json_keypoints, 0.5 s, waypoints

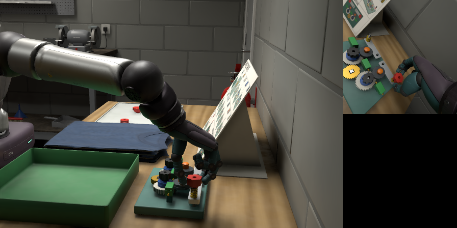R 694 -298 85, 0 0 -100, 89 45 0, 31, tips 15 24 124, 23 70 125, 7 69 125, -10 41 66, -21 39 59. Base. Camera 734 -1094 412, -11 97 -24, 99 11 2
{"arm": {"points": [694.0, -298.5, 205.2, 671.6, -309.5, 85.1, 716.8, -286.8, 85.2], "thumb": [15.2, 23.6, 124.0], "index": [23.4, 69.8, 125.2], "middle": [6.6, 68.6, 124.9], "ring": [-9.8, 40.5, 66.0], "little": [-21.3, 38.9, 59.3]}, "base": [0.0, 0.0, 0.000]}

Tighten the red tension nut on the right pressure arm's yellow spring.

{"arm": {"points": [694.3, -299.0, 205.8, 679.0, -302.6, 85.8, 709.6, -294.3, 85.9], "thumb": [15.2, 26.4, 124.0], "index": [23.4, 63.8, 125.2], "middle": [6.0, 65.7, 125.0], "ring": [-9.8, 40.6, 65.2], "little": [-20.9, 39.0, 59.1]}, "base": [0.1, 0.1, 0.000]}
